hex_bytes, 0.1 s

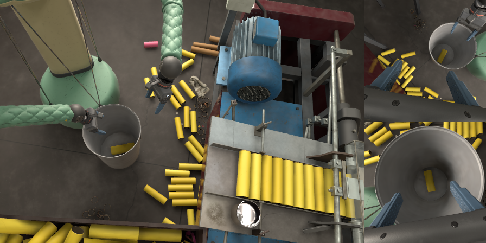R -308 1446 566, 43 90 10, 23 0 -97, 90. L -33 1130 550, -33 88 -33, -47 14 87, 84. Camera 1954, 8 92 38, 100 -9 0

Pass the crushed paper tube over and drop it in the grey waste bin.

8208027978008008002D88008008008008008003C2
